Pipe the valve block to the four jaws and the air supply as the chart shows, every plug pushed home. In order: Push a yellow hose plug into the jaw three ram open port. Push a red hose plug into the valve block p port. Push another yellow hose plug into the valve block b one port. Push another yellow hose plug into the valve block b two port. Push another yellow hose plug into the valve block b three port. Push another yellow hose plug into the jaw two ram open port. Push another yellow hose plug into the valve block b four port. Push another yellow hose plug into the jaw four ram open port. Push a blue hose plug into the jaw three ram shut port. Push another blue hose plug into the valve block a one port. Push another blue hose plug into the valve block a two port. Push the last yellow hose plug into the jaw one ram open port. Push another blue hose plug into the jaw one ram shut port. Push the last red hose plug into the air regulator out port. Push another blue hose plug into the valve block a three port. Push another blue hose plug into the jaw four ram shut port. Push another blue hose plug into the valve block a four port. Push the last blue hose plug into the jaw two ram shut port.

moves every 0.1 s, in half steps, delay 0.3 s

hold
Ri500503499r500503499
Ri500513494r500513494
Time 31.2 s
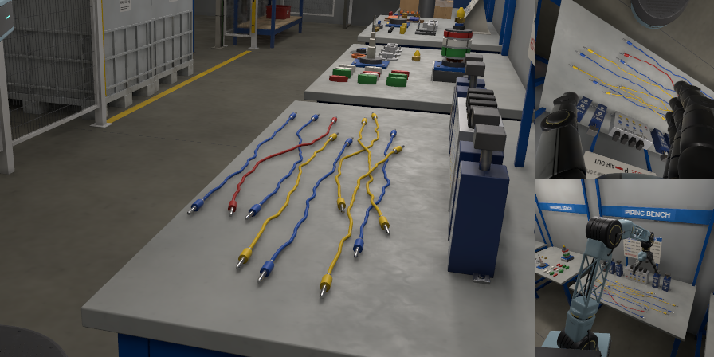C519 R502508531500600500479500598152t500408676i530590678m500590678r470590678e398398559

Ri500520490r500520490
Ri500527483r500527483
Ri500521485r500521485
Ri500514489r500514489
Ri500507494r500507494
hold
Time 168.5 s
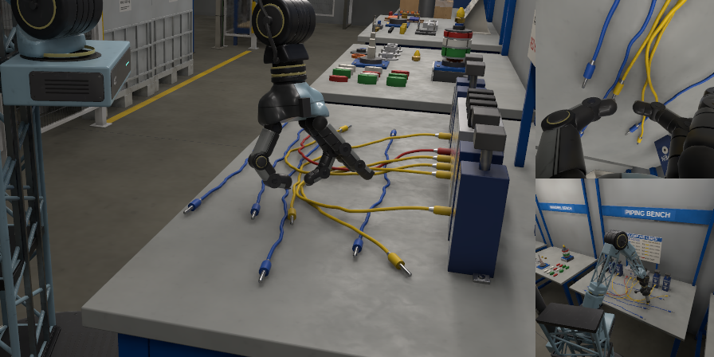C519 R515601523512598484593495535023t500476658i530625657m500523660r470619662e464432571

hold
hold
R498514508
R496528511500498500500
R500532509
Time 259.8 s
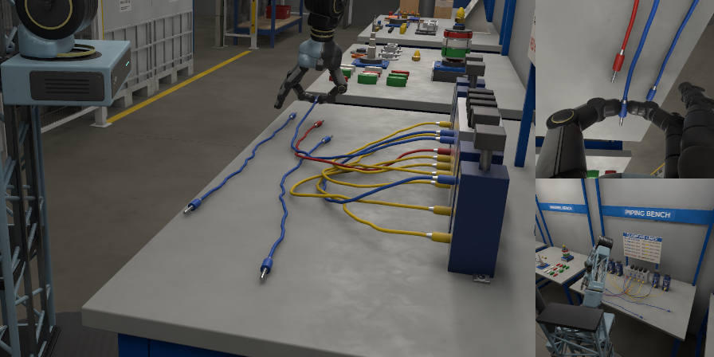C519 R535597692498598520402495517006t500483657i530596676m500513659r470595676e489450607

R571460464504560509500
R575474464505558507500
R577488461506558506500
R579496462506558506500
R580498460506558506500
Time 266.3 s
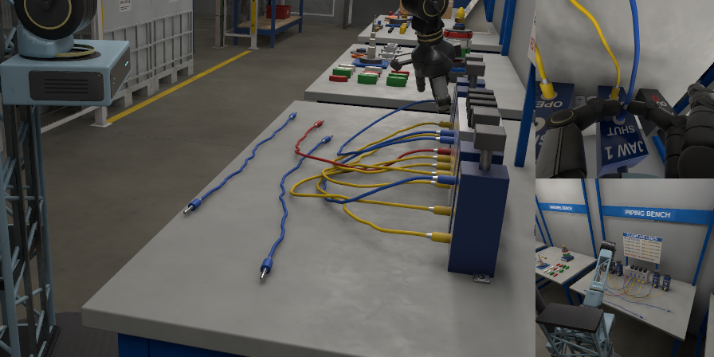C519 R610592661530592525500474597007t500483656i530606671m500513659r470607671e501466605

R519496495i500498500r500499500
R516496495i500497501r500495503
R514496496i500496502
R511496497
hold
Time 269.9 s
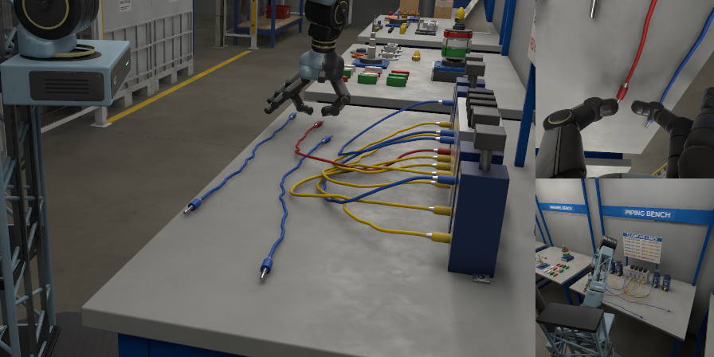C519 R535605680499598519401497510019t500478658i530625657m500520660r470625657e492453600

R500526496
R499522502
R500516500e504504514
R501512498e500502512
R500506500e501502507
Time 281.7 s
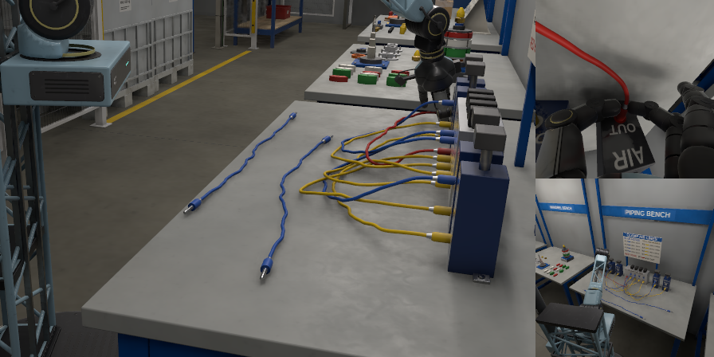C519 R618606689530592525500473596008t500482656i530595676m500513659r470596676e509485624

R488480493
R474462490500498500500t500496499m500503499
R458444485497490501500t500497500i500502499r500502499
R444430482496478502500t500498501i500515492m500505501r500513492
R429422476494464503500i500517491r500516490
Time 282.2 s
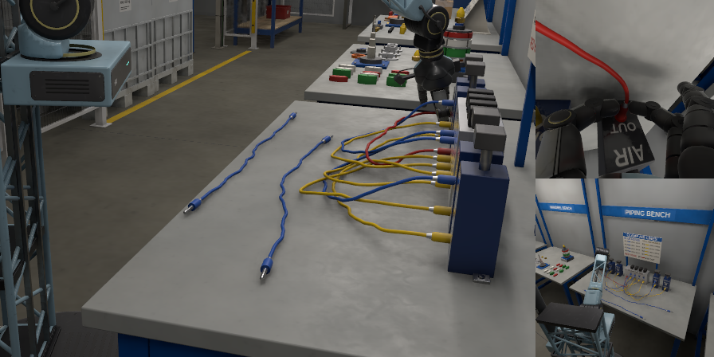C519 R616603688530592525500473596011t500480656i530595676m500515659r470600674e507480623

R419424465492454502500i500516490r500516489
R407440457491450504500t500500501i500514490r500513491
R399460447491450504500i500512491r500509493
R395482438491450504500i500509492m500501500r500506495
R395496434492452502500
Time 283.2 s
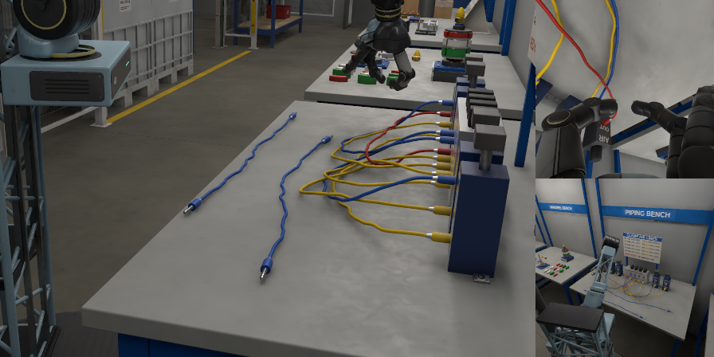C519 R571581665510596527434486574020t500477658i530620661m500520660r470624657e486447589

R400520437492452498500
R415548447492452498500i500503497
R437576462494456499500
R467588481496468500500
R489578491498480499500
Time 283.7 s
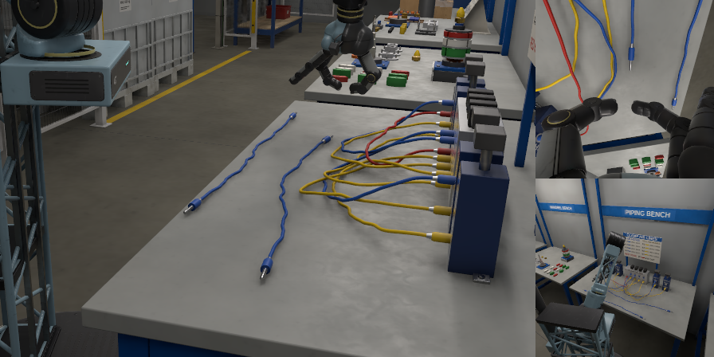C519 R543584647503597522408494539020t500477658i530625657m500521660r470624657e476440576

R498560499
R498538499498498499500
R499516502
hold
hold
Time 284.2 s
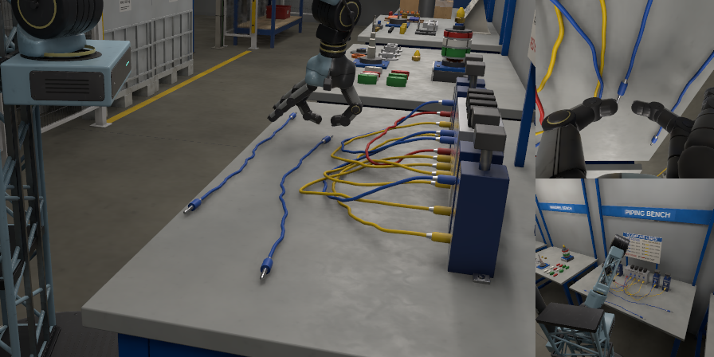C519 R537604643499598520402495518020t500477658i530625656m500521660r470624657e485449575

hold
R499510490499496502500
R497522480499494502500
R497528485502496501500
R495524497500496500500
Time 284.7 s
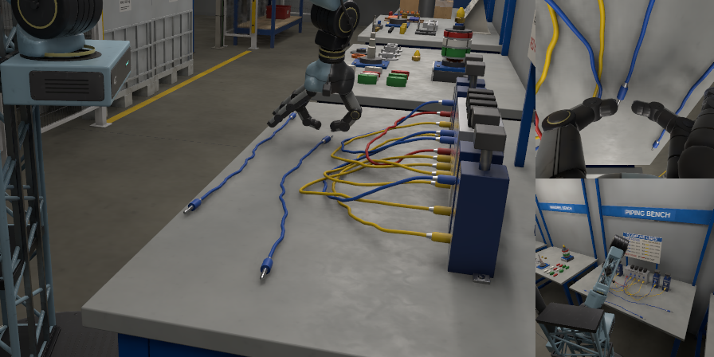C519 R537605643500598520402496518020t500477658i530625656m500521660r470624657e486450575

R490516506500492500500
R486508508500488500500
R483504506500486500500
R482502508500484500500
R483502509500484500500
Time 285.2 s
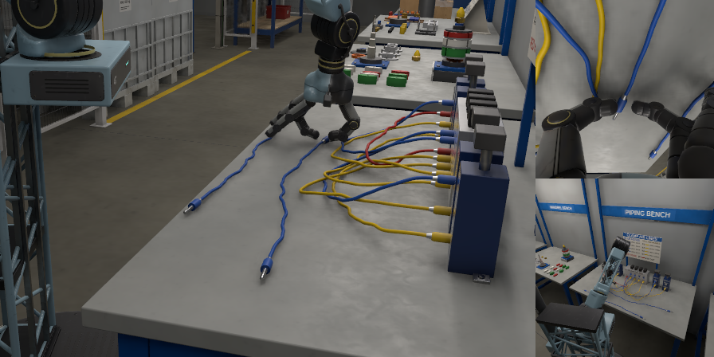C519 R535611642497598520401495512020t500477658i530625656m500521660r470624657e488453574

R482502508500486500500
R482504508500486500500
R483506509500486500500
R490506506500490500500
R496504502
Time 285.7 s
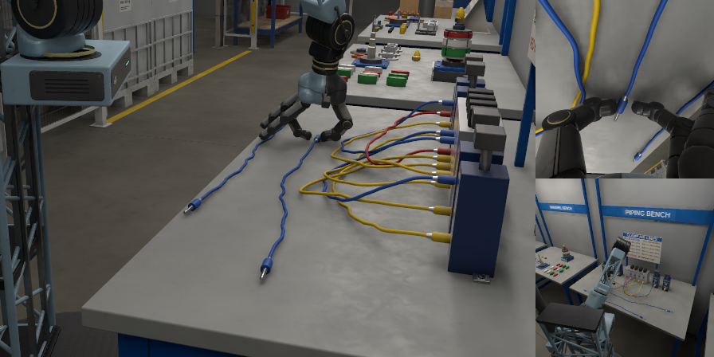C519 R531611644495598519400495498020t500477658i530625656m500521660r470624657e489454573

Ri500499501
R500502500
hold
hold
R498502495t500503500m500497500
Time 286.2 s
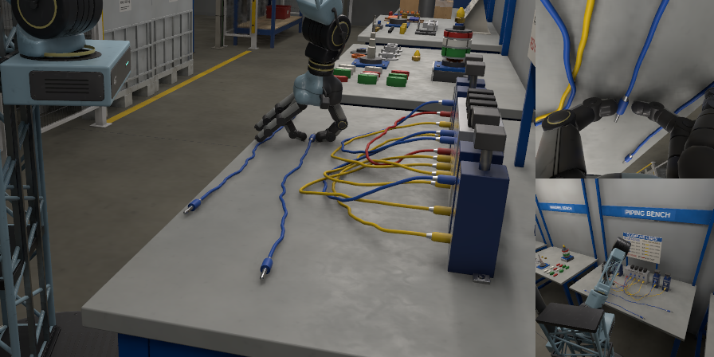C519 R529612645494598519400495492020t500477658i530625656m500521660r470624657e490455573

R498502492t500505500m500495500
hold
Rt500504500m500495500
Rt500498500m500499500
Rt500502499i500497503m500494497r500498502
Rt500506497i500493506m500488494r500493506
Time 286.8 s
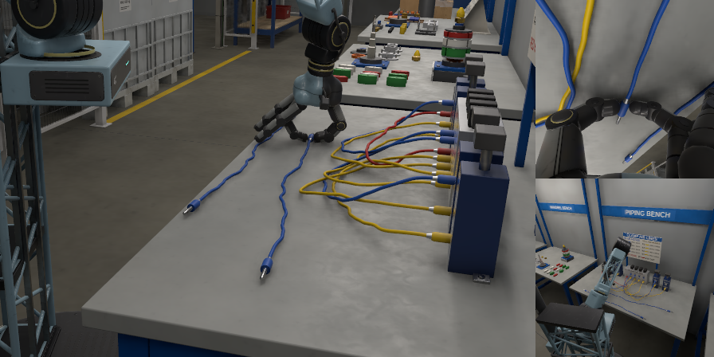C519 R529612644493598519400495492011t500481657i530626656m500516660r470624657e489455573

R501500498t500509496m500485492r500493506
R501492498t500509496i500492506m500486493r500492506
R502480501t500509495i500493506r500492506
R500466500i500492506r500492506
R500458500t500510495i500492506r500492505
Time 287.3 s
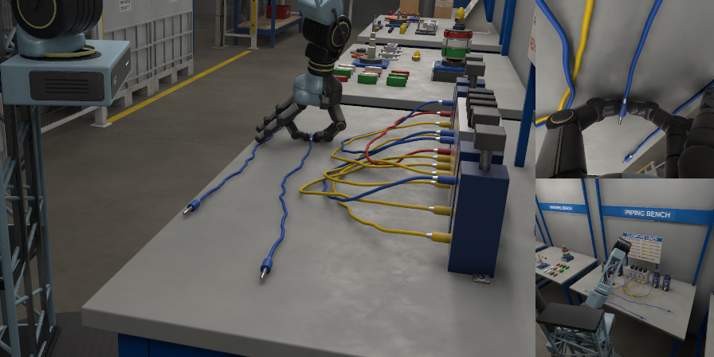C519 R529612643493598518400494492007t500482657i530622659m500513659r470617663e489454572

R500460500i500492506r500492505
R500472500i500492505m500486493r500492505
R500484500t500509495i500492505r500492505
Ri500492505
Ri500492505
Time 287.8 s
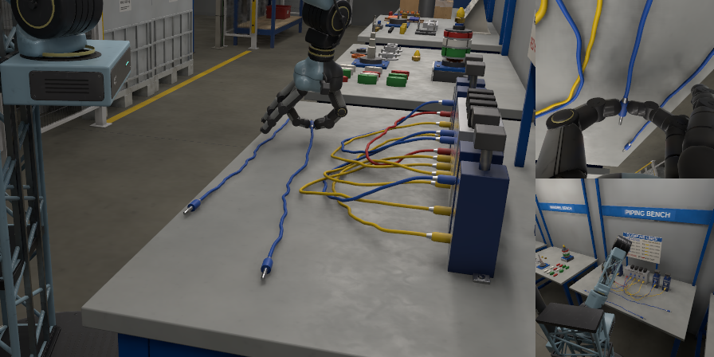C519 R529603644494598519400496492007t500483658i530610669m500513659r470605671e484449570

hold
R501498498500502500500t500511494m500484491
R506482490501512503500t500513492i500499500m500480488
R510466478500524504500
R515454469500536504500t500514492i500499500m500479487
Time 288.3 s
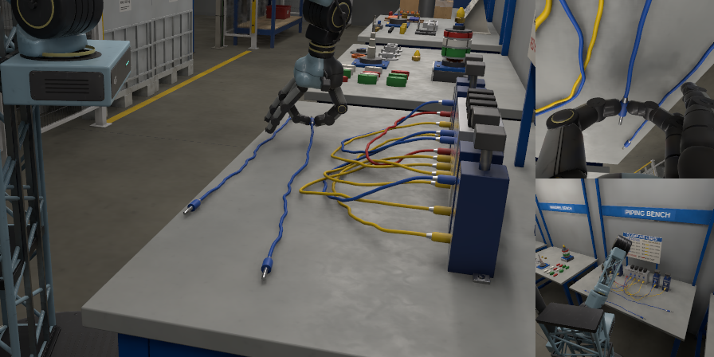C519 R529602643494598519400495492007t500483658i530599675m500513659r470599675e483449570

R520450465502546505500i500497501
R526450455502556508500e457464494
R532454447502560508500e459468495
R539462444502560508500e465476492
R541470443505560507500
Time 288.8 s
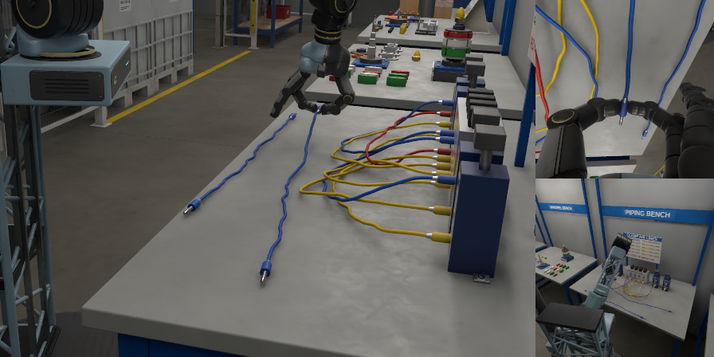C519 R533591635496598521405490528006t500483658i530596676m500513659r470599675e474441568

R548480440505562507500
R549490438506562506500
R551496439506560506500
R551498439505560503500
R548500440505562503500
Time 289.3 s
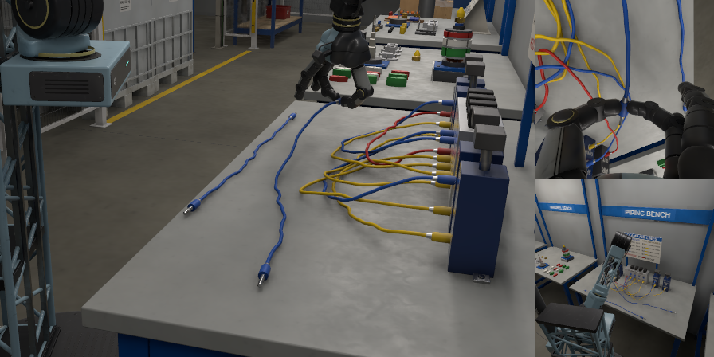C519 R545584620503597525436482575006t500483658i530596676m500513659r470599675e468437565

R548500440508562502500
R544502435508560502500
R541502427506558501500
R537500411504546500500
R533500390503532499500
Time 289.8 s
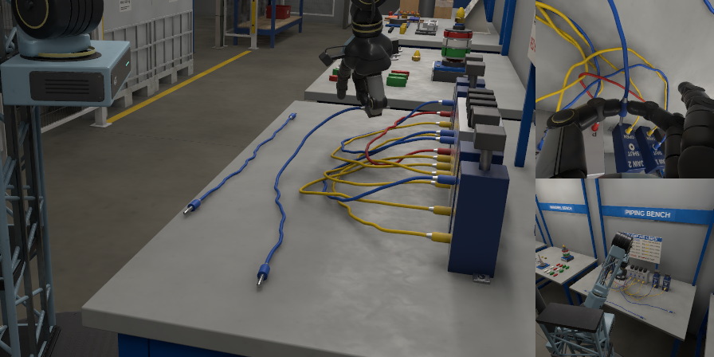C519 R559584603515595527488475596006t500483658i530596676m500513659r470599675e468438563

R526504377501516498500
R522510379
R530520402
R543530428
R542532459
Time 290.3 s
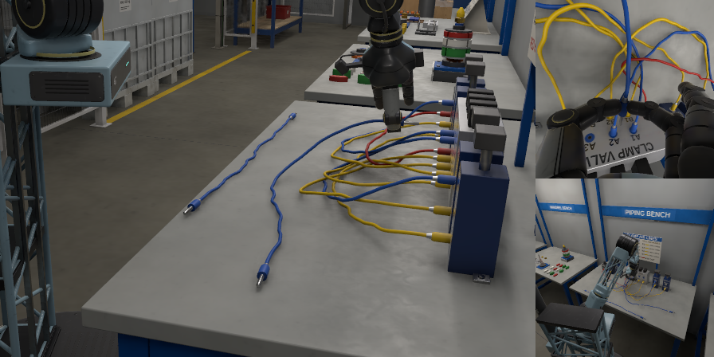C519 R567585575521595525512472595006t500483658i530596676m500513659r470599675e467442552

R534524480
R518512492
R508504498
hold
hold
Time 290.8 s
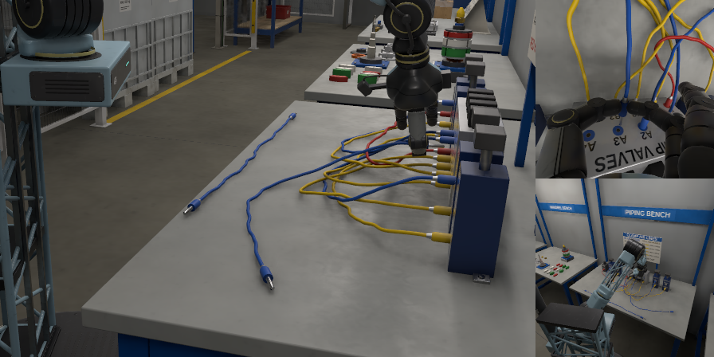C519 R576591564521595525512472595006t500483658i530596676m500513659r470599675e473451546

hold
hold
R508498498
R516496495
R516498495
R513500498
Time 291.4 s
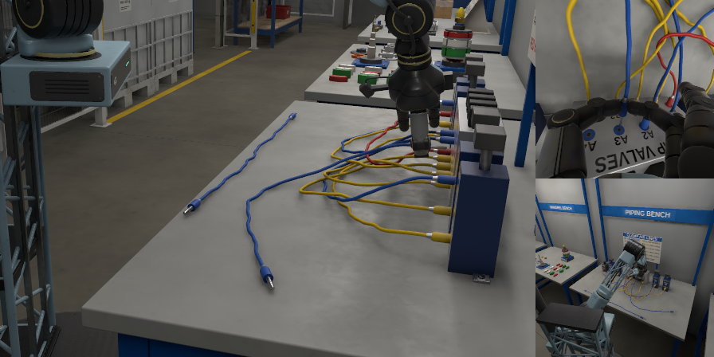C519 R577591564521595524512473595006t500483658i530596676m500513659r470599675e474451546

R510500499
R511500497
R510498499
R511498501
R511498501
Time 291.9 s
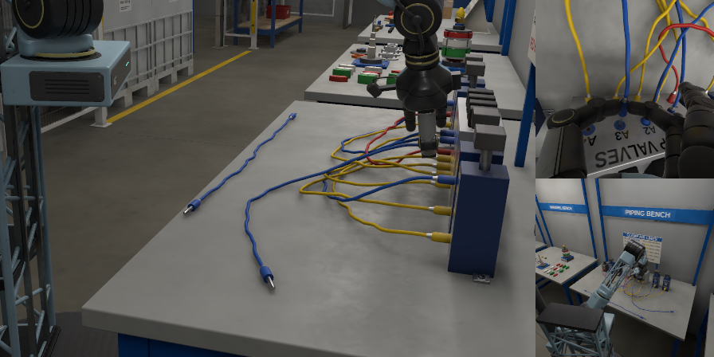C519 R580591563521595524512473595006t500483658i530596676m500513659r470599675e476453546

R512496500
R513496498
R513496498
R513498498
R510498499
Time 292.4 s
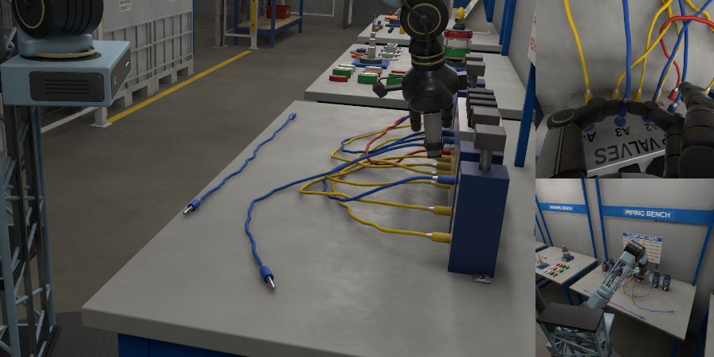C519 R583590563521595525513472595006t500483658i530596676m500513659r470599675e477454546

hold
R504498500
hold
hold
R506498501t500507496i500499500m500489494
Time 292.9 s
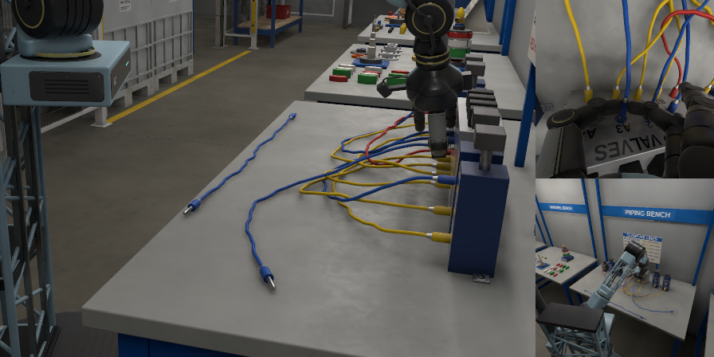C519 R584590562521595525513472595006t500483658i530596676m500513659r470599675e478455546

Rt500501500i500499500m500499500
R502500501499494493500t500499500i500501500m500501500
R496504502498488487500i500501500
R489506503497486485500t500499500m500501500
R488508505499488486500m500501500
R491504504t500496500m500504500
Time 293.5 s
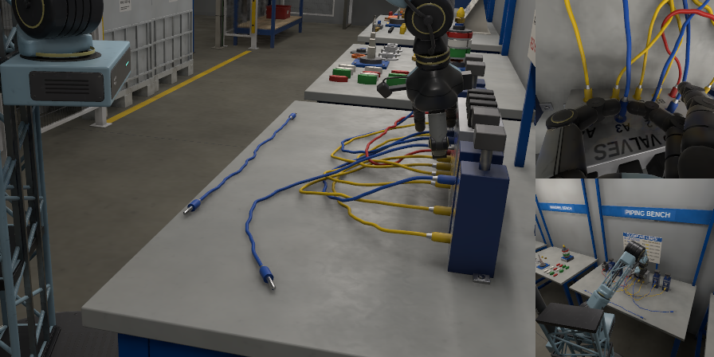C519 R584590562524594525509472596009t500481658i530596676m500514659r470599675e476455544

R495502502499498497500t500496499
R499500502t500496499
Rt500498500
Rt500501500i500502499r500502499
Ri500515492m500501500r500513492
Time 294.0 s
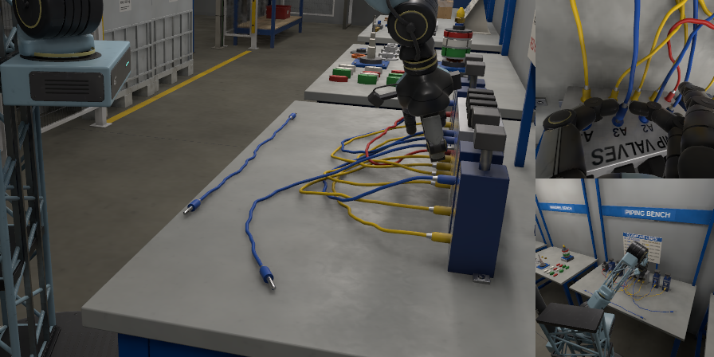C519 R583592563529592525500473596017t500477658i530596676m500518659r470599675e473454541

Rt500505500i500528481m500497501r500525482
R498500499500498500500t500506500m500496500
Rm500495500
Rt500499500m500495500
Rt500499500m500499500
